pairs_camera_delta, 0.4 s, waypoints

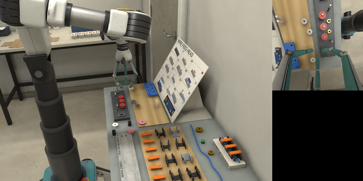R -53 -30 1383, 5 87 49, -87 -19 45, 38, tips 0 -25 200, 21 13 200, -22 13 199. Camera 715, -5 -87 -49

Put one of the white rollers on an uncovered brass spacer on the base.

position x=+24 y=-4 z=+66 rotation rx=-0.4 ry=-9.8 rz=-5.3 grip=-1 thumb thumb_x=+0 thumb_y=+0 thumb_z=+0 index index_x=+0 index_y=+0 index_z=+0 middle middle_x=+0 middle_y=+0 middle_z=+0
